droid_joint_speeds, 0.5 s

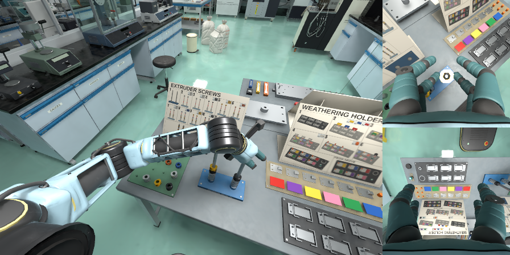R joints 17 112 2 108 -63 101 107, 359 -427 432, 0 0 -100, 0 100 0, 112, tips 19 -66 131, 19 66 131, -19 66 131, -19 -66 131. L joints 50 19 -61 115 35 -82 124, 475 -61 257, 49 -42 -77, -65 -76 0, 36, tips 19 26 131, 19 -26 131, -19 -19 133, -19 21 133. Torso joints 774. Base. Head 19 46. Camera 129 24 688, 66 23 -72, 32 -95 0

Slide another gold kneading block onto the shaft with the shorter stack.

[0.00, 0.00, 0.00, 0.00, 0.00, 0.00, 0.00, 0.00, 0.000, 0.000, 0.000, 0.000, 0.000, 0.000, 0.000, 0.000, 0.000, 0.000, 0.000, 0.000, -0.18, 0.06, -0.11, -0.02, -0.26, 0.23, 0.07, 0.67, 0.000, 0.000, 0.000, 0.000, 0.000, 0.000, 0.000, 0.000, 0.000, 0.000, 0.000, 0.000, 0.000, 0.000, 0.000, 0.000, 0.00, 0.00]
